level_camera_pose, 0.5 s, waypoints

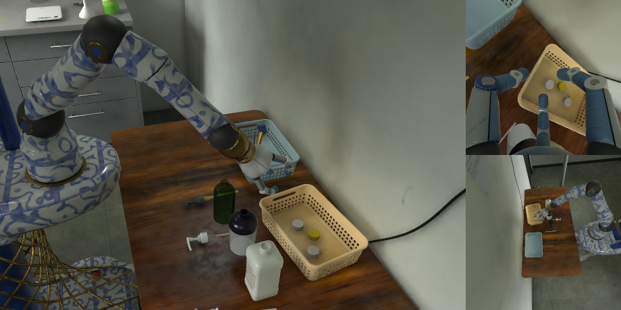R 141 715 878, 60 74 30, 54 -10 -84, 50, tips 0 -33 146, 28 17 147, -28 16 146. Camera 864, 2 59 81, 100 -3 0
R535679469560574530554490416050t500500500i500500500m500500500

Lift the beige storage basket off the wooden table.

R538684470557580519546488412050m499500500
